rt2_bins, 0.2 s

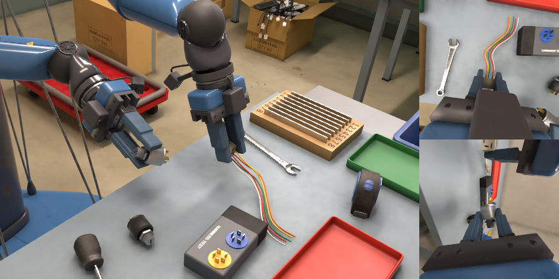R 484 -104 873, 91 -23 -34, 38 19 90, 31. L 580 12 846, 36 -6 -93, -23 -97 -3, 27. Camera 854 -620 1353, -37 73 -58, 87 49 7

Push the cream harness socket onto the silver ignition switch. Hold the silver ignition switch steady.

0 125 129 130 124 125 128 255 124 123 131 135 136 156 255
